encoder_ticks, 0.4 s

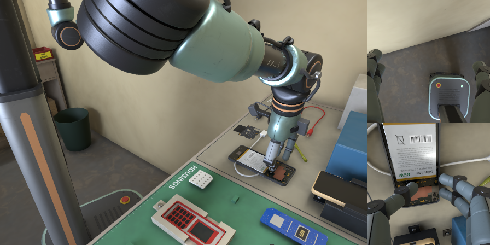R joints -24 58 99 56 -62 -8, 362 -482 26, 16 5 -99, 95 27 17, 30, tips 0 -24 145, 12 23 146, -12 23 146. L joints -4 2 129 1 -103 91, 440 241 161, 37 0 -93, 0 -100 0, 126, tips 0 75 145, 12 -74 147, -12 -74 147. Torso joints 794. Base. Camera -75 -741 398, 47 72 -51, 84 -55 0
1779,2705,3176,2688,1345,1955,30,0,-24,145,12,23,146,-12,23,146,2000,2066,3520,2063,873,3083,126,0,75,145,12,-74,147,-12,-74,147,794,0,0,2048

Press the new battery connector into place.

1791,2682,3160,2675,1339,1937,30,0,-24,145,12,23,146,-12,22,146,2002,2062,3517,2059,872,3080,126,0,75,145,12,-74,147,-12,-74,147,794,0,0,2048
